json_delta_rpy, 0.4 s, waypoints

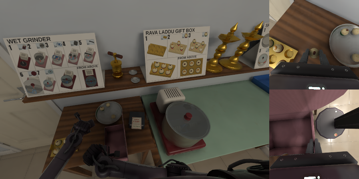R 273 108 873, 1 -21 -98, -100 -4 0, 5. L 511 278 875, 46 23 -86, 44 -90 0, 34. Base. Head -9 46. Camera 134 -10 1601, 69 -11 -72, -15 -99 0

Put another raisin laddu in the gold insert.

{"right": {"position": {"x": 0.2, "y": -0.2, "z": 0.0}, "grip": 0.00}, "left": {"position": {"x": -39.0, "y": 60.9, "z": -2.7}, "rotation": {"roll": 0.2, "pitch": -0.1, "yaw": 16.1}, "grip": 0.30}}
